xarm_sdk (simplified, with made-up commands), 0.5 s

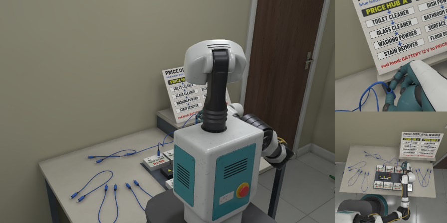R 572 -418 164, 42 65 -63, 85 -52 3, 2, tips 18 35 107, 19 57 108, 6 46 62, -10 43 56, -22 42 51. Base. Camera -557 527 899, 75 -51 -42, -56 -83 2
arm.set_servo_cartesian([572.0, -417.9, 163.9, 176.9, -50.5, 61.0])
arm.set_gripper_position(15)
arm.move_thumb(18.2, 34.7, 106.6)
arm.move_index(19.3, 57.3, 108.3)
arm.move_middle(6.2, 45.6, 62.0)
arm.move_ring(-10.2, 43.2, 56.1)
arm.move_little(-22.3, 42.2, 51.0)
base.move(0.0, 0.0, 0.0)

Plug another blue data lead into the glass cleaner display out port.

arm.set_servo_cartesian([587.3, -436.2, 89.7, 171.0, -50.9, 65.8])
arm.set_gripper_position(3)
arm.move_thumb(20.4, 48.7, 99.6)
arm.move_index(21.0, 44.3, 100.2)
arm.move_middle(6.2, 44.6, 63.0)
arm.move_ring(-10.3, 43.3, 56.1)
arm.move_little(-21.4, 41.7, 50.7)
